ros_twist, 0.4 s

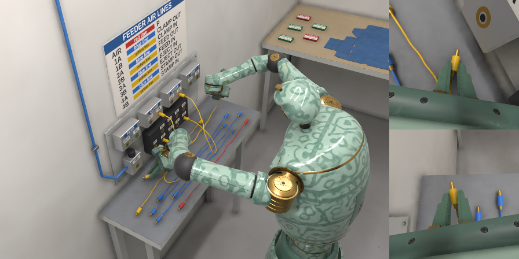R 629 -367 98, 13 -63 -77, -98 -21 1, 13. L 664 193 35, 45 46 -77, 78 -62 9, 13. Base. Camera -122 1106 1311, 40 -64 -66, -86 -51 -3

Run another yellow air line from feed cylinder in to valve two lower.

right_twist: {linear: {x: -0.174, y: 0.048, z: -0.018}, angular: {x: 0.00, y: 0.00, z: 0.18}}
right_gripper: {position: 0.000}
left_twist: {linear: {x: -0.157, y: 0.044, z: 0.069}, angular: {x: 0.10, y: 0.13, z: -0.20}}
left_gripper: {position: 0.000}
cmd_vel: {linear: {x: 0.000, y: 0.000}, angular: {z: 0.000}}
